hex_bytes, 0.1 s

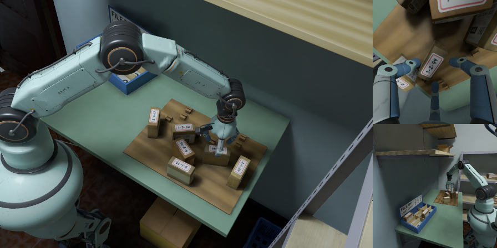R 188 940 677, 0 100 0, 13 0 99, 66, tips 0 -41 146, 36 20 147, -35 21 147. Base. Camera 1047, 6 78 63, 100 -8 0

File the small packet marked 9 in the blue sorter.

7FA7FC855800800800870800800800800800800800800800800800800
